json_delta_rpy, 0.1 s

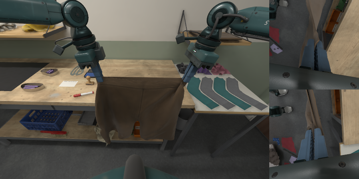R 474 -205 951, -1 18 -98, 100 3 0, 4. L 470 134 954, 0 -15 -99, 100 0 0, 3. Base. Head 0 40. Camera 114 0 1196, 77 0 -64, 0 -100 0

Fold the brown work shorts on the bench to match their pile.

{"right": {"position": {"x": 3.9, "y": 0.9, "z": -9.1}, "grip": 0.06}, "left": {"position": {"x": 4.1, "y": -1.7, "z": -7.6}, "rotation": {"roll": 0.8, "pitch": 0.0, "yaw": -0.2}, "grip": 0.00}}
